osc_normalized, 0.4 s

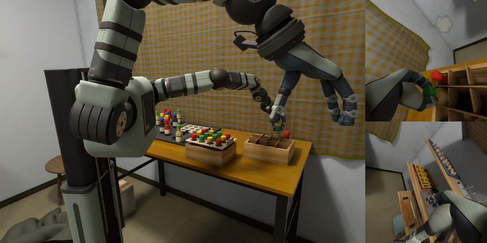R 471 -307 379, 0 0 -100, 100 0 0, 81, tips 13 -10 103, 18 89 104, 3 90 105, -11 90 102. L 671 413 131, 1 0 -100, -97 -25 -1, 20, tips 13 -23 105, 20 -55 105, 5 -56 105, -9 -37 47. Base. Camera 310 -656 472, -11 96 -27, 99 10 -4

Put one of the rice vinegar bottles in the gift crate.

[0.000, 0.000, 0.000, 0.000, 0.000, 0.000, -1.00, 0.000, 0.000, 0.000, 0.000, 0.000, 0.000, 0.000, 0.000, 0.000, 0.000, 0.000, 0.000, -0.004, 0.003, -0.092, 0.000, 0.000, 0.000, 0.51, 0.002, 0.089, 0.024, 0.004, -0.031, 0.004, 0.001, -0.060, 0.019, 0.000, 0.000, 0.000, 0.000, 0.000, 0.000]
